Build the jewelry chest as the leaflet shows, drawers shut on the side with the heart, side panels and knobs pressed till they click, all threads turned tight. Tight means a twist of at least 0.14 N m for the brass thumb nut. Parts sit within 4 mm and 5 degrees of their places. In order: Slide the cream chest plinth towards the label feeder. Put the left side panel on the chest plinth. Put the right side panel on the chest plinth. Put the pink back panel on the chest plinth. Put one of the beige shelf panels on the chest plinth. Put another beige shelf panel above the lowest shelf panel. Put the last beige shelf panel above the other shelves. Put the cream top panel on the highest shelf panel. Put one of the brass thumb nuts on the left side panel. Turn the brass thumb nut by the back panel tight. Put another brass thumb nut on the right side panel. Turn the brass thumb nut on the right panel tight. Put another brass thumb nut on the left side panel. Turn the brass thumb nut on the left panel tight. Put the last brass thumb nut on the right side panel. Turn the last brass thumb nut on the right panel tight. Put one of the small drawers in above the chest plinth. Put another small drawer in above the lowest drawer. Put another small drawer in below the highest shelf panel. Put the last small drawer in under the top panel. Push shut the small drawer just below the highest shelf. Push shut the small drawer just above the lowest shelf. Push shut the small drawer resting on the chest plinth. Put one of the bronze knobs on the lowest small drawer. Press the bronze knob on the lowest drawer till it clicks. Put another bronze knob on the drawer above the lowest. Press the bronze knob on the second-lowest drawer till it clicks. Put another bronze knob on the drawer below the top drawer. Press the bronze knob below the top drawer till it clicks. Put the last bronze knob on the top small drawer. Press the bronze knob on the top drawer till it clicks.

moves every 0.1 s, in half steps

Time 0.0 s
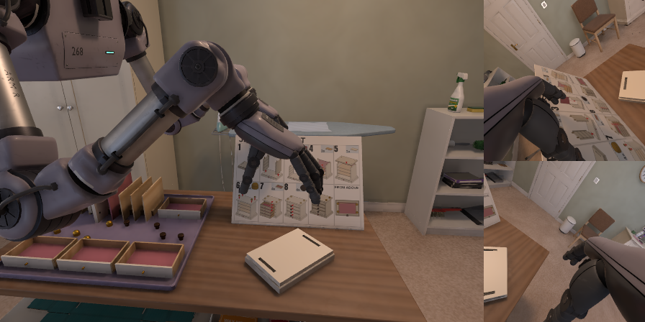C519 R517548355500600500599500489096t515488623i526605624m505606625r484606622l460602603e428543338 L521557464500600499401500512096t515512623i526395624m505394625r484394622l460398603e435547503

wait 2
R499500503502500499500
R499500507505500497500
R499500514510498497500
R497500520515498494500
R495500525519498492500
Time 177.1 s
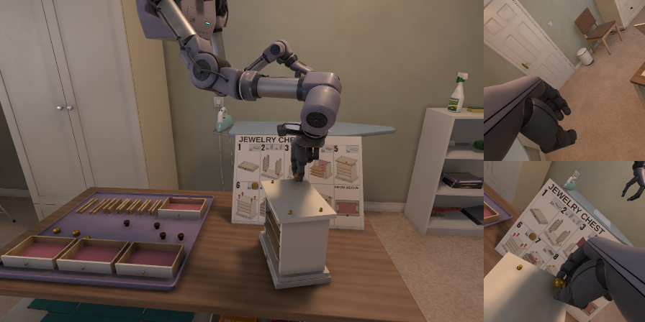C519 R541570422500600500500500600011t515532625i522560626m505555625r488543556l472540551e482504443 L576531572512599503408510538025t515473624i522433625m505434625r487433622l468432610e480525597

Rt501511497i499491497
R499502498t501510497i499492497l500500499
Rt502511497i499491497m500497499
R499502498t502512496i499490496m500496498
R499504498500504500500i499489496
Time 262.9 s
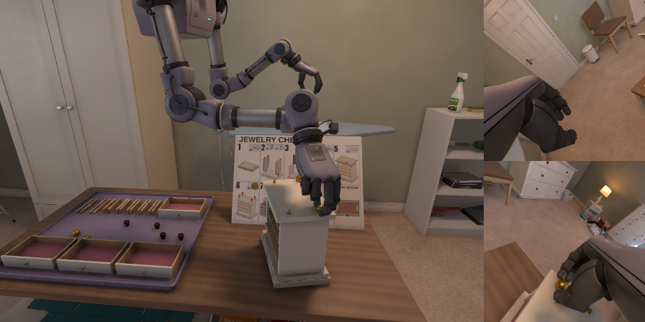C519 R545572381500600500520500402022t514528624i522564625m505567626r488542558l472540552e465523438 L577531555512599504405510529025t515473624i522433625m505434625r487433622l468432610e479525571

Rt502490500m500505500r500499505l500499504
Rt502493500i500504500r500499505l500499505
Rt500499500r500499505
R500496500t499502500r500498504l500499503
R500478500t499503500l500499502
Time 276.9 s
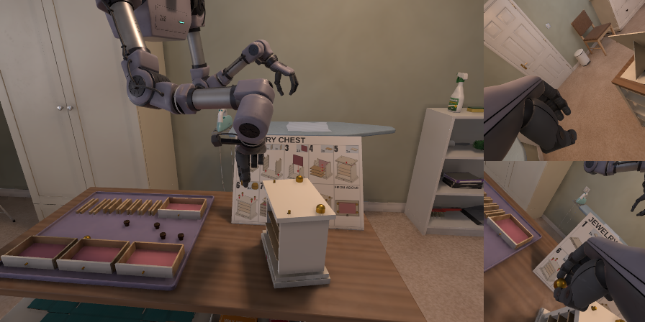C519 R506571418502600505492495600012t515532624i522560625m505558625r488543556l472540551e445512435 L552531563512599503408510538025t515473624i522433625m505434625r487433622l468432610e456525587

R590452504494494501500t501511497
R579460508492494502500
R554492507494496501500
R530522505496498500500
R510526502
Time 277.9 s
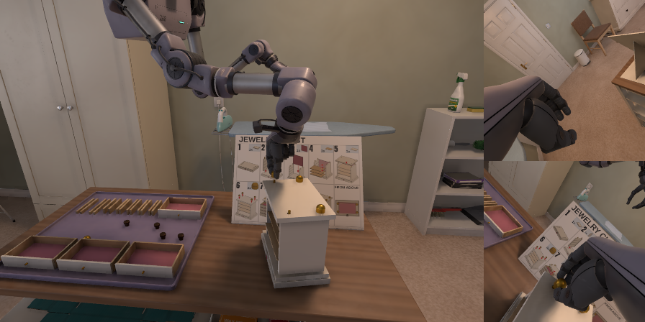C519 R524567419500600500488500599013t515532624i522560626m505559625r488543556l472540551e466501438 L552531563512599503408510538025t515473624i522433625m505434625r487433622l468432610e456525587

R497514504
R499514503
R498512501
R500508500
R500508500
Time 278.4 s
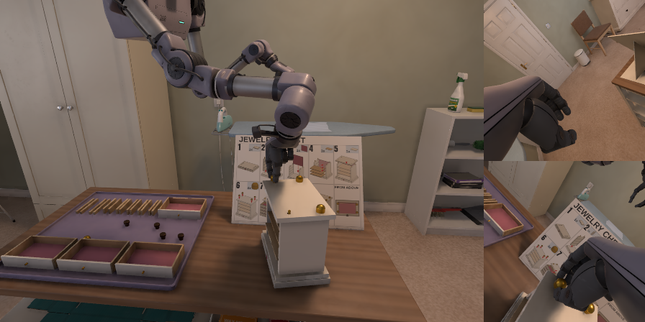C519 R524570420500600500488500599013t515532624i522560626m505559625r488543556l472540551e467501439 L552531563512599503408510538025t515473624i522433625m505434625r487433622l468432610e456525587

hold
hold
hold
R500502500t501511497i500494498m500495498
R500504500500508500500t502516495i499491497m500493497
R500504500500544500500t502517495
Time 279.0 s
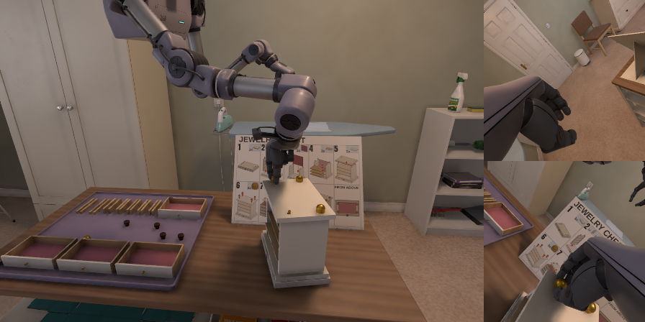C519 R524571420500600500490500599012t515532624i522560626m505558625r488543556l472540551e467501439 L552531563512599503408510538025t515473624i522433625m505434625r487433622l468432610e456525587

R497504499500584500500t502517494i499490497m500493497
R497504499500604500500
R497504499500610500500m500493497
R496504502502608499500
R496504502501612497500
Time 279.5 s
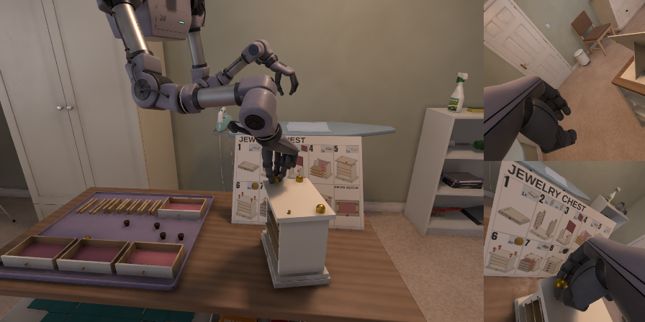C519 R524571420499600499569501572011t514533624i522560626m505558625r488543556l472540551e441516440 L552531563512599503408510538025t515473624i522433625m505434625r487433622l468432610e456525587

R498504501499612498500
R498504501499610498500
R498504501499610498500
R498504501499610498500
R499502503498610501500
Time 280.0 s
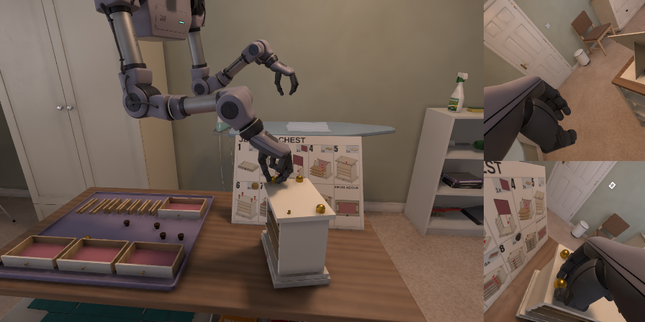C519 R524571420500600501598500480011t514533624i522560626m505558625r488543556l472540551e428524460 L552531563512599503408510538025t515473624i522433625m505434625r487433622l468432610e456525587

R499502503498610501500
R499504503498610501500
R499504503498610501500
R499502503498608501500
R501502502498610501500
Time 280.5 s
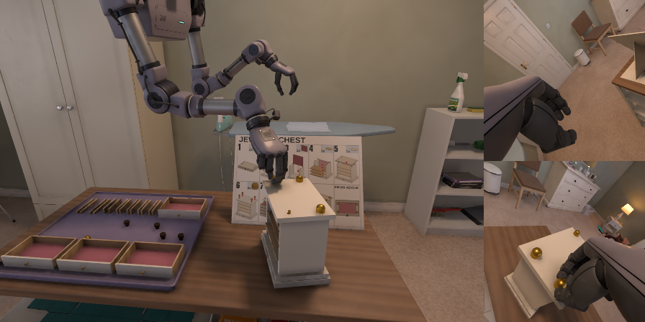C519 R524571420500600501536501407011t514533624i522560626m505558625r488543556l472540551e440522476 L552531563512599503408510538025t515473624i522433625m505434625r487433622l468432610e456525587

R501504502498608501500
R501502502499610503500
R501502502499608503500
R501502502499612503500
R500502500501610502500
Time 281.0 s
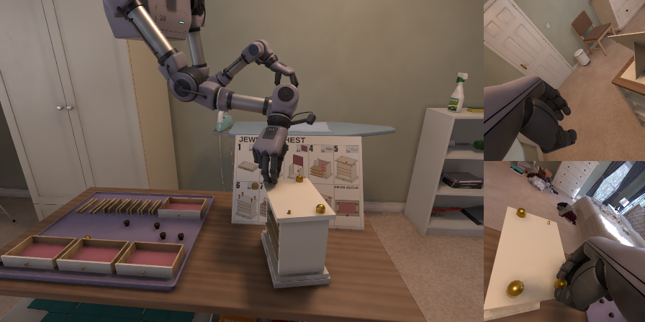C519 R524571420501600500442500418011t514533624i522560626m505558625r488543556l472540551e463511471 L552531563512599503408510538025t515473624i522433625m505434625r487433622l468432610e456525587

R500502500501602502500
R500500500499564503500t504517495
R500500500501528502500
hold
hold
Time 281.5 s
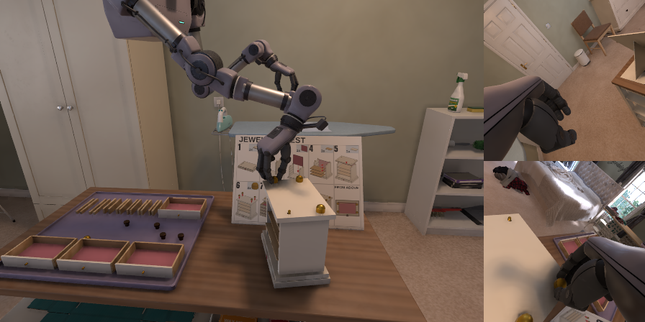C519 R524571420500600500410500456011t515533624i522560626m505558625r488543556l472540551e476501463 L552531563512599503408510538025t515473624i522433625m505434625r487433622l468432610e456525587

R500502500500502500500t503513496i499492497m500495498
R500500500t501504499i500497499m500498499
R501498497500504500500t500499500i500501500m500501500
R501496497500496500500
R501496497500456500500i500501500m500501500
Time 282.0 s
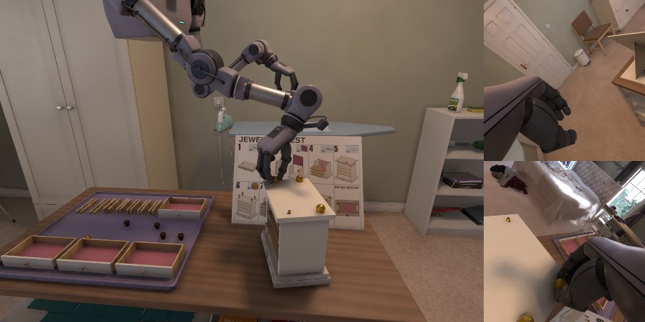C519 R524571420500600500410500456015t514530624i522561626m505559625r488543556l472540551e476501463 L552531563512599503408510538025t515473624i522433625m505434625r487433622l468432610e456525587

R500498500500414500500t500500499i500501500m500501500
R499500503500394500500t500497500i500503500m500502500
R501498502500386500500t500494500i501506500m500507500r500499503l500499502
R500498500499384498500t500495501m500508500r500499505l500499504
R498500501499384498500t500499501i500503500m500505500r500499505l500499504
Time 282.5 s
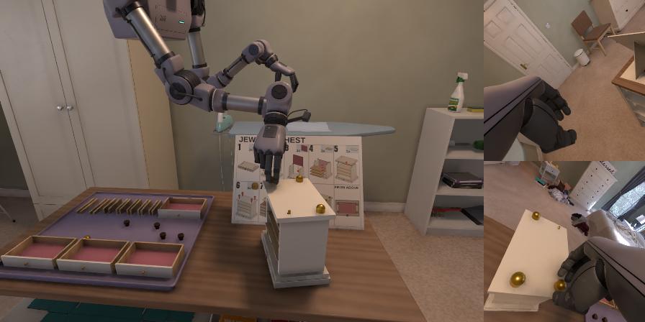C519 R524570420500600501480501402026t515526624i522567626m505566625r488542559l472539553e454517474 L552531563512599503408510538025t515473624i522433625m505434625r487433622l468432610e457525587

R496502502499384498500t500501500m500501500r500499505l500499505
R498500501499384498500r500499505l500499504
R500498500499388498500m500499500r500499504l500499504
R500498500499386498500
R500500500501388497500r500499501
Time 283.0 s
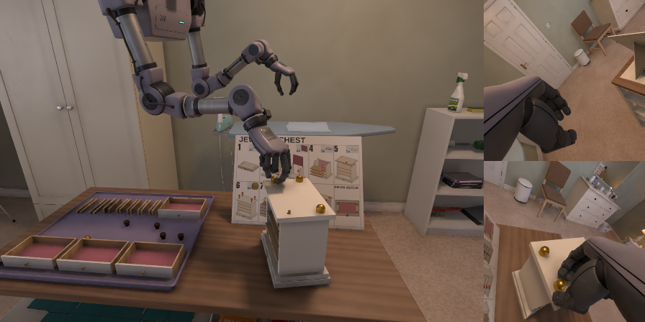C519 R524570420499600500574501432025t515527624i522567626m505567625r489541565l473538559e433524472 L552531563512599503408510538025t515473624i522433625m505434625r487433622l468432610e457525587

R500500500501386497500
R500498500502386499500
R500498500502384499500
R500498500504386500500
R499498498504386500500
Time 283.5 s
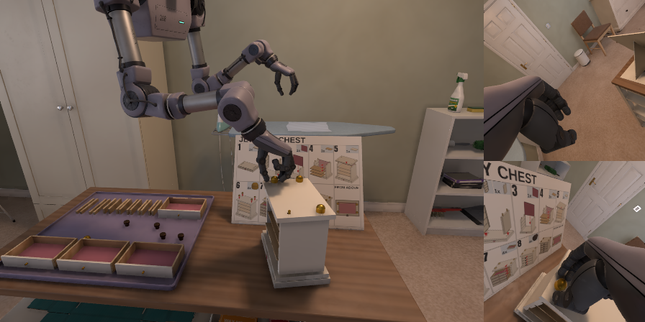C519 R523571420499600498596501529025t515527624i522567626m505567625r489540566l473538559e430522449 L552531563512599503408510538025t515473624i522433625m505434625r487433622l468432610e456525587

R499496498504386500500
R499498498503386501500
R502498499503384501500
R502498499503386501500
R502496499503384501500
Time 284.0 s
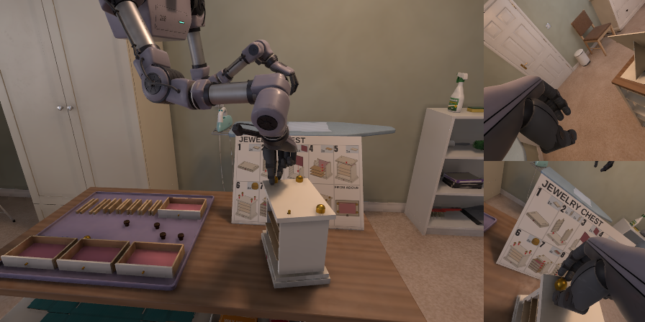C519 R523571420500600499534501594025t515527624i522567626m505567625r489540566l473538559e454509438 L552531563512599503408510538025t515473624i522433625m505434625r487433622l468432610e456525587

R501496502501392502500
R501496502502432504500
R499498503
hold
hold
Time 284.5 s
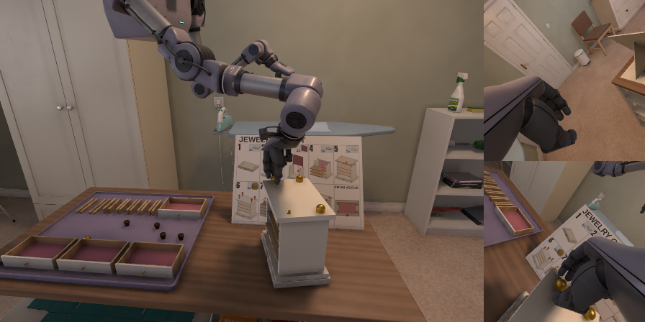C519 R523571420500600500474500596025t515527624i522567626m505567625r489540566l473538559e472497439 L552531563512599503408510538025t515473624i522433625m505434625r487433622l468432610e456525587

R500498500500500500500
R500498500
Rt500503500i500495499m500497500
R500504500500502500500t500504500i499493499m500495500
R500504500500504500500t500504500m500495500
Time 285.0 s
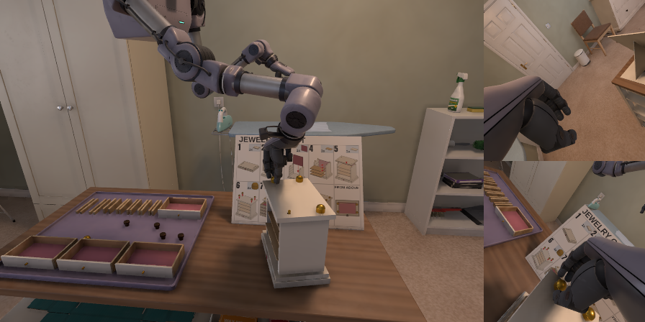C519 R523570420500600500474500596022t515528624i522565625m505565625r489540566l473538559e472497439 L552531563512599503408510538025t515473624i522433625m505434625r487433622l468432610e456525587

R498504501500504500500t500504500i500496500m500495500
R500502500500504500500t500504500i500496500m500495500
R500500500500504500500t500499500m500495500
R500500500500528500500t500501500i500500499m500499500
R500502500500570500500t501508498i500497499m500496498r500500499l500500499
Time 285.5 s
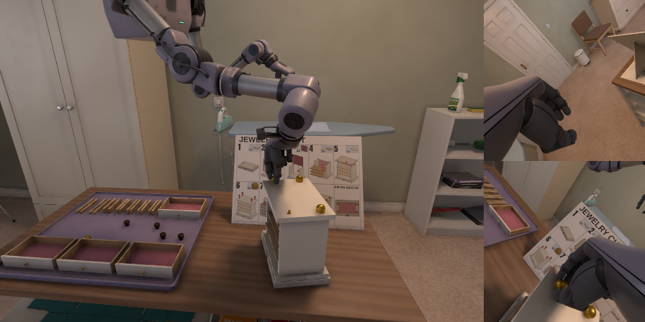C519 R523571420500600500484500599015t515530625i522560625m505560626r489540566l473538559e468500439 L552531563512599503408510538025t515473624i522433625m505434625r487433622l468432610e456525587

R497502499500600500500t502516495i500494498m500494496r500500497l500500497
R498500501500610500500t502517494i499491497m500491495
R499500503500612500500t502515495m500491496r500500497l500500498
R499500503501614497500r500500497l500500498
R499500503501614497500t503515495l500500498
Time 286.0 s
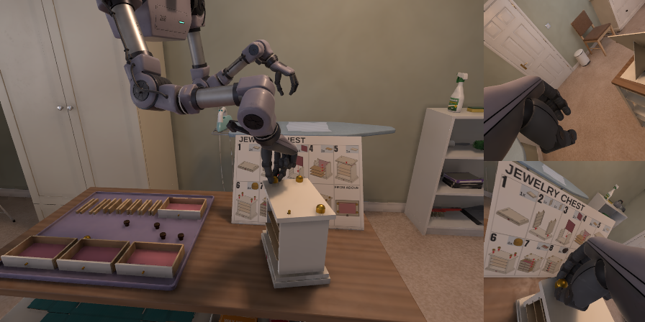C519 R523571420499600499571501570011t514533624i522559625m505560625r489540562l473538556e439517441 L552531563512599503408510538025t515473624i522433625m505434625r487433622l468432610e457525587

R501500502501612497500r500500497l500500498
R501500502499612498500
R501500502499612498500r500501497l500501498
R500500500497614499500
R500498500497612499500
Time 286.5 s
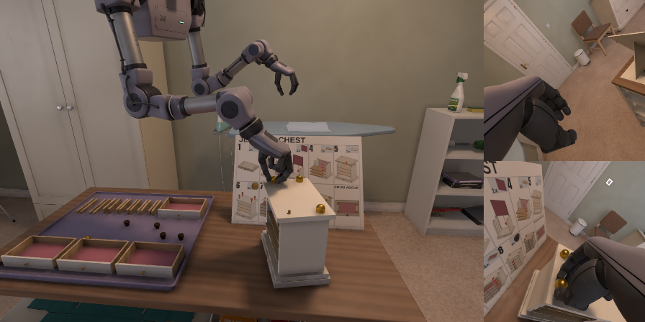C519 R524571420499600501597501476011t515533624i522560625m505559625r488541558l473539553e429524461 L552531563512599503408510538025t515473624i522433625m505434625r487433622l468432610e456525587

R500500500498612501500r500501499l500501498
R502500499498612501500
R502500499496612502500
R502498499496612502500i499491497m500493497r500501499l500501499
R502498499498612501500
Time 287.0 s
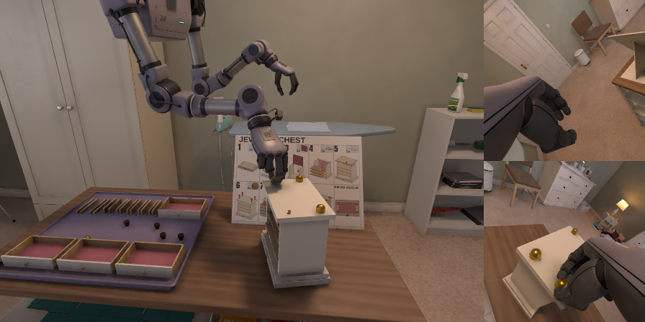C519 R524571420500600501540501409011t515533624i522560625m505559625r488542557l472540551e441521476 L552531563512599503408510538025t515473624i522433625m505434625r487433622l468432610e456525587

R502498499498614501500
R500498500498614501500
R500498500498612501500
R499498498501610502500
R499498498501612502500
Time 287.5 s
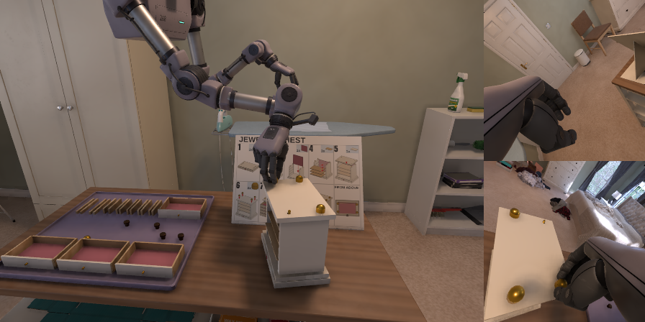C519 R524571420501600500435500424011t515533624i522559625m505559625r488543556l472540551e465510469 L552531563512599503408510538025t515473624i522433625m505434625r487433622l468432610e456525587

R499498498501588502500
R499496498501544502500
hold
Rt502513496i499493498m500495498
R500498500t502515495i499492497m500494497
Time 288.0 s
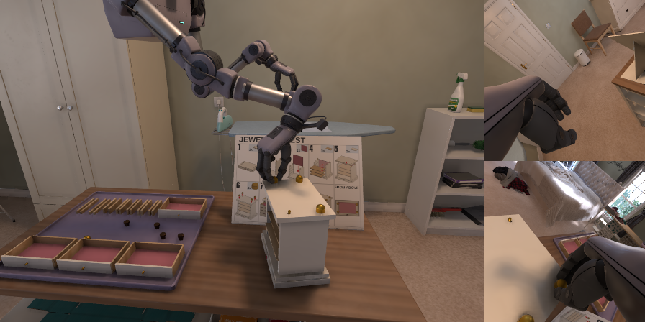C519 R524571420500600500410500456011t515533624i522559625m505559625r488543556l472540551e475501463 L552531563512599503408510538025t515473624i522433625m505434625r487433622l468432610e456525587

Rt501508498i500496499m500497499
R500498500500502500500t500501500i500500499m500499500
R500498500500504500500t500499500i500501500m500501500
R500496500500504500500
R500496500500478500500t500500499i500501500m500501499
R500498500500432500500t500499500i500501500m500501500
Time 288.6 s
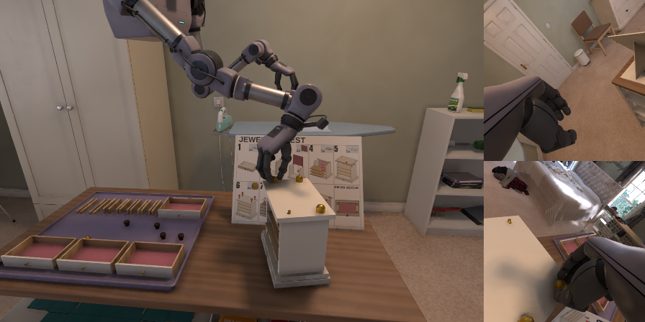C519 R524570419500600500412500452015t515531624i522560625m505561626r488543556l472540551e474502464 L552531563512599503408510538025t515473624i522433625m505434625r487433622l468432610e456525587

R499502503500400500500t500496500i500505500m500505500
R499502503500388500500m500507499r500498505l500499504
R499502503500386500500i500504500m500505500r500499505
R498500501500384500500r500499505l500499504
R498500501499384498500r500499505l500499504
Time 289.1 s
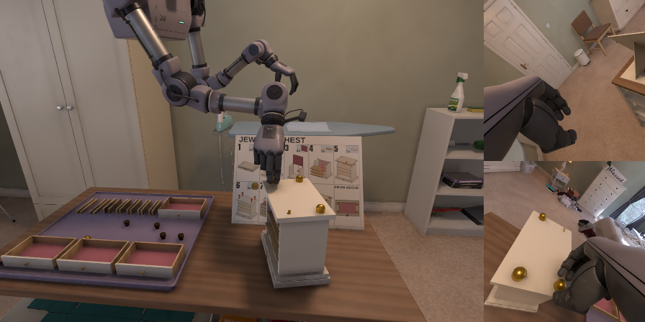C519 R524571420499600501490501400025t514527624i522566625m505567625r488541561l472539554e451518475 L552531563512599503408510538025t515473624i522433625m505434625r487433622l468432610e457525587

R498500501499386498500i500501500r500499505l500499504
R498500501499388498500l500499504
R500500500499388498500l500499502
R500500500501384497500
R498500501501386497500
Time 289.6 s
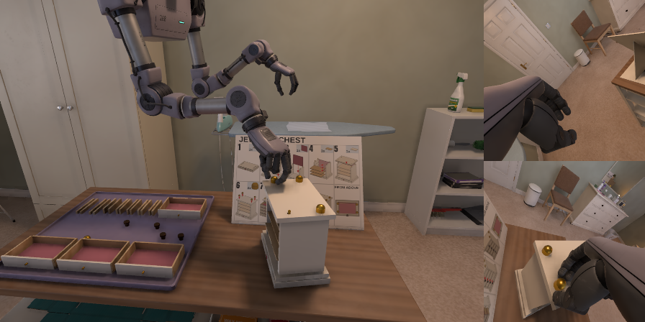C519 R524571420498600500580501440025t514527624i522567625m505567625r489540566l473538559e432524471 L552531563512599503408510538025t515473624i522433625m505434625r487433622l468432610e456525587

R498498501501384497500
R500498500502386499500
R502498499504384498500
R499498498504386500500
R499498498504388500500
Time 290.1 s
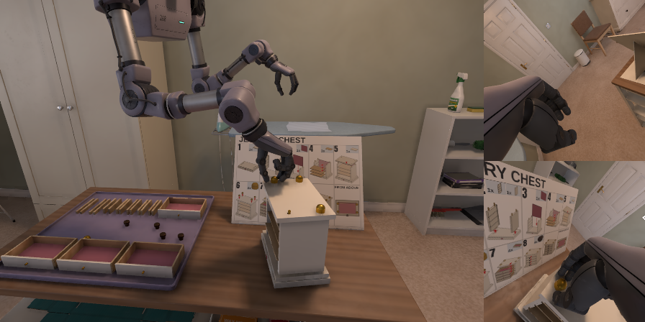C519 R523571420499600498592501538025t514527624i522567625m505567625r489540566l473538559e431521447 L552531563512599503408510538025t515473624i522433625m505434625r487433622l468432610e456525587

R501498497504384500500
R501498497503388501500
R501498497503386501500
R503498501503384501500
R503498501503384501500
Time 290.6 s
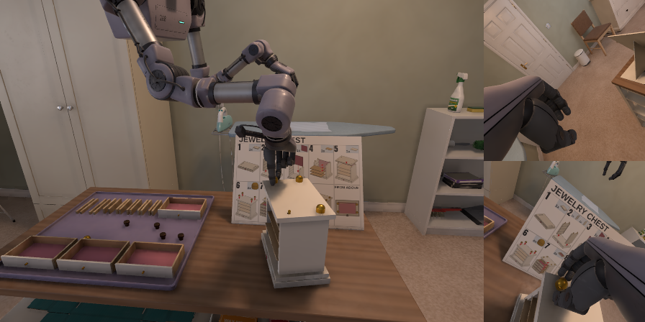C519 R523571419501600499513501599025t514527624i522567625m505567625r489540566l473538559e458507438 L552531563512599503408510538025t515473624i522433625m505434625r487433622l468432610e456525587

R501496502501412502500
R499494503501454502500
hold
R498500501499498503500
hold
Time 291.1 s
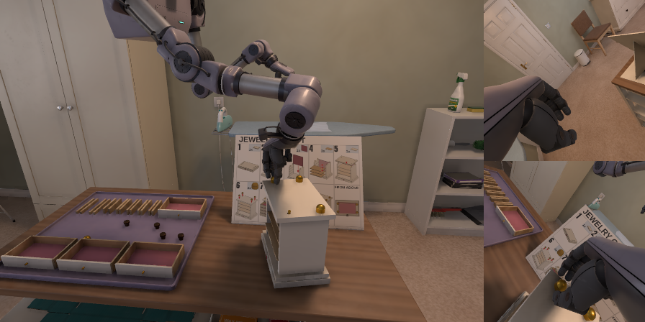C519 R523571420500600500473500596025t514527624i522567625m505567625r489540566l473538559e471497439 L552531563512599503408510538025t515473624i522433625m505434625r487433622l468432610e456525587

hold
hold
R500502500500502500500t501503500i500498500m500496500
R500504500500504500500t501504500i500497500m500495500
R498504501500504500500t500504500i500496500m500495500
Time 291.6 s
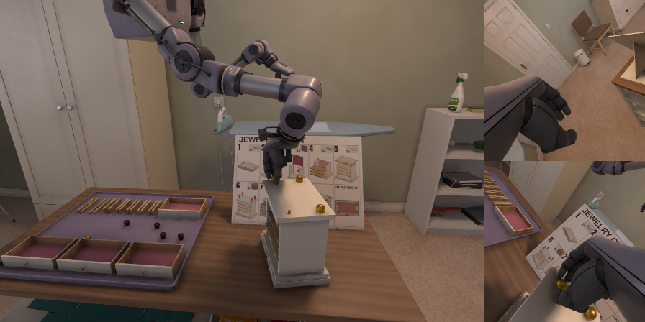C519 R523571420500600500475500597019t515530624i522565625m505563625r489540566l473538559e471497439 L552531563512599503408510538025t515473624i522433625m505434625r487433622l468432610e456525587

R498502501500504500500t500503501i500496501m500495500
R500500500500504500500t500501500i500496500m500495500
R500500500500512500500t500498500i500495500m500495500
R500502500500548500500i499494500m500499500
R500502500500586500500t500505499i500499500m500498499
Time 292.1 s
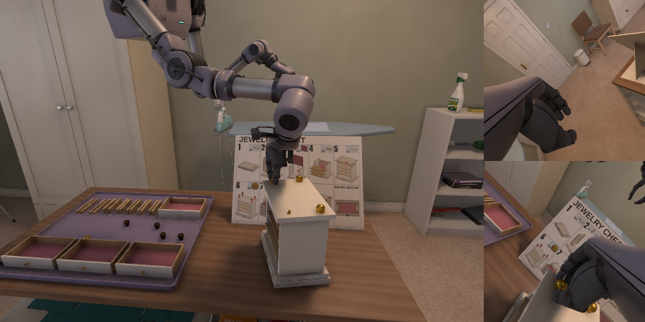C519 R523571420499600499499501600016t515529624i522559626m505560626r489540566l473538559e466502439 L552531563512599503408510538025t515473624i522433625m505434625r487433622l468432610e456525587

R497502499500608500500t501512497i500496498m500495497r500500498l500500499
R498500501501612497500t502517495i500494497m500491496r500500497l500500497
R500500500501614497500t502516495i499492497m500489495
R500498500501612497500r500500497l500500498
R500498500499612498500r500500497l500500498
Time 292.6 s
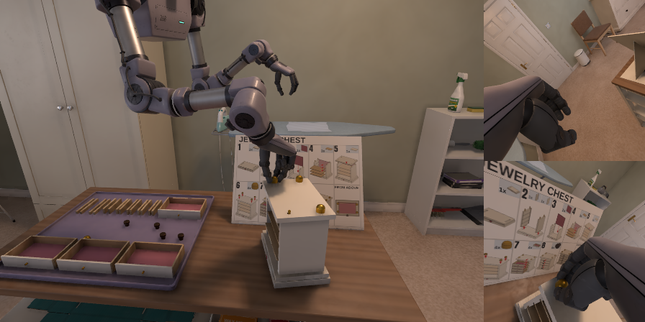C519 R523571420499600500584501554011t515533624i522559625m505560626r489540562l473538556e437518442 L552531563512599503408510538025t515473624i522433625m505434625r487433622l468432610e457525587

R500500500499614498500t501515495l500500498
R502498499499612498500r500500497l500500498
R502498499499612498500
R502498499497614499500r500501497l500501498
R502498499497614499500
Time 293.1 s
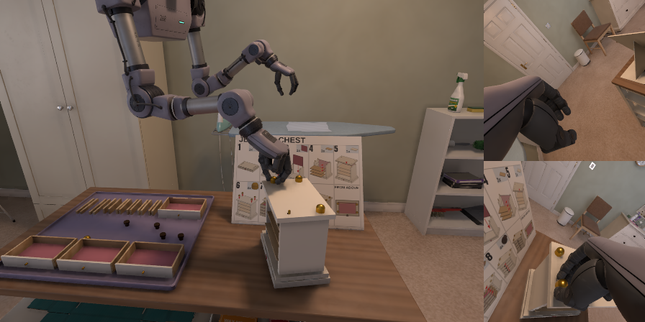C519 R523571420500600501590501457011t515533624i522559625m505560626r488541558l473538553e429524464 L552531563512599503408510538025t515473624i522433625m505434625r487433622l468432610e456525587

R502498499496614502500
R502498499496612502500r500501499l500501498
R502498499496612502500
R502498499498612501500
R502498499498612501500
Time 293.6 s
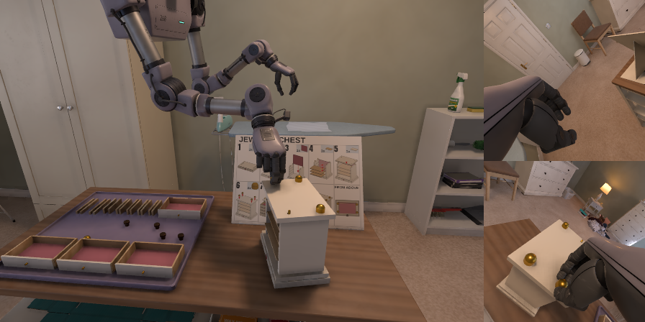C519 R524571420501600501511501401011t515533624i521559625m505560626r488542556l472539551e443521476 L552531563512599503408510538025t515473624i522433625m505434625r487433622l468432610e456525587

R500498500498612501500
R500498500499612503500
R500498500499610503500
R500498500499612503500
R500498500501604502500
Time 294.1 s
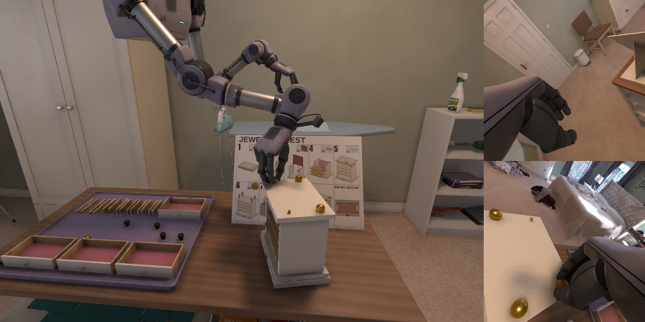C519 R524572419501600499421500439011t515533624i521559625m505560626r488542556l472539551e468508468 L552531563512599503408510538025t515473624i522433625m505434625r487433622l468432610e456525587

R498496501501566502500
R499496503501524502500
Rt501513496i500494498m500491496r500501499l500501500
Rt500515496m500490496
Rt500512496i500495498m500492496
R501498502501502502500t500504499i500498500m500497499r500500501
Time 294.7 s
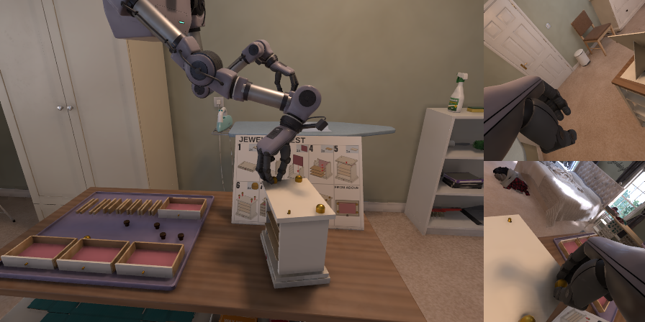C519 R524571419500600499410500455012t515533624i521559625m505560626r488543555l472540551e475501463 L552531563512599503408510538025t515473624i522433625m505434625r487433622l468432610e456525587

Rt500500499i500501500m500501500r500499501l500499500
R501496502502504499500t500499500
R498496501502496499500i500501500m500501500
R500498500500456500500t500499500i500501500
R501500502500412500500t500498500i500503500m500503500
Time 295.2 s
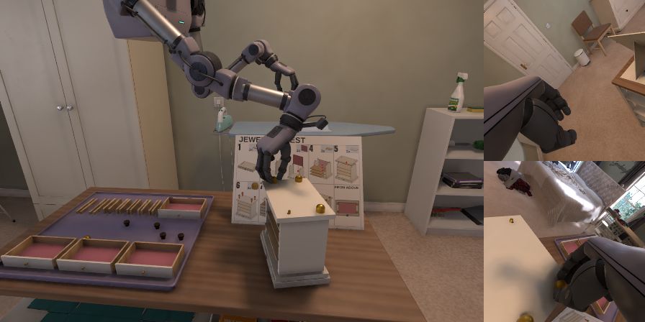C519 R524571419500600500412500453016t515530624i522561625m505561626r488542556l472539551e473503464 L552531563512599503408510538025t515473624i522433625m505434625r487433622l468432610e456525587

R497502504500390500500t500496500i501505500m500506499r500499503l500499502
R499500503500386500500t500497500i500505500r500499505l500499504
R500500500497386499500m500503499r500498506l500499505
R498500501497386499500r500499506l500499505
R496500502499384498500l500499504
